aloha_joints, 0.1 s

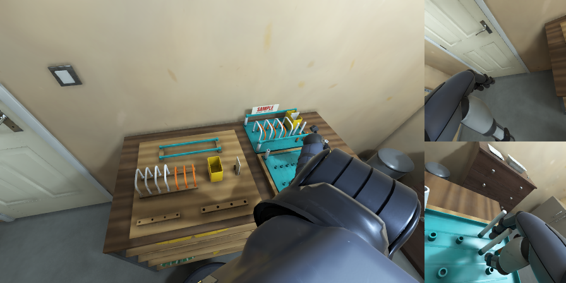R joints -1 19 68 78 -38 -81 78, 81 -739 80, -13 -15 -98, -80 -57 19, 25, tips 15 27 124, 24 68 126, 6 67 125, -10 40 66, -21 39 59. L joints 23 61 9 141 67 -107 41, 392 317 430, 0 0 -100, -100 0 0, 96, tips 15 12 123, 21 -106 124, 4 -106 125, -13 -107 122, -28 -104 102. Torso joints 850. Base. Head -41 49. Camera 109 -52 759, 50 -44 -75, -66 -75 0
[0.408, 1.072, 0.153, 2.455, 1.168, -1.870, 0.724, 1.00, 0.015, 0.012, 0.123, 0.021, -0.106, 0.124, 0.004, -0.106, 0.125, -0.013, -0.107, 0.122, -0.028, -0.104, 0.102, -0.023, 0.325, 1.195, 1.364, -0.664, -1.411, 1.367, 0.26, 0.015, 0.027, 0.124, 0.024, 0.068, 0.126, 0.006, 0.067, 0.125, -0.010, 0.040, 0.066, -0.021, 0.039, 0.059, 0.850, 0.000, 0.000, 0.000, -0.722, 0.850]

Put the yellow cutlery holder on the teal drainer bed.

[0.407, 1.072, 0.153, 2.455, 1.168, -1.870, 0.724, 1.00, 0.015, 0.012, 0.123, 0.021, -0.106, 0.124, 0.004, -0.106, 0.125, -0.013, -0.107, 0.122, -0.028, -0.104, 0.102, -0.024, 0.326, 1.198, 1.367, -0.662, -1.412, 1.363, 0.27, 0.015, 0.027, 0.124, 0.024, 0.069, 0.126, 0.006, 0.067, 0.125, -0.010, 0.040, 0.066, -0.021, 0.039, 0.059, 0.850, 0.000, 0.000, 0.000, -0.721, 0.850]
